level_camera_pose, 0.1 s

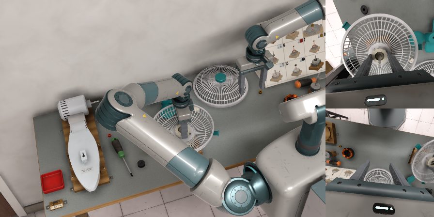R 248 1275 1163, 0 100 0, -96 0 -30, 75. L -31 1376 1056, -1 100 1, -20 -1 98, 57. Base. Camera 1502, -6 76 65, 100 8 0
R562819541500600500404500470075 L492844514499600501480499598057 B500500500

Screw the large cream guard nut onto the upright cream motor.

L492845514500600501480499598047
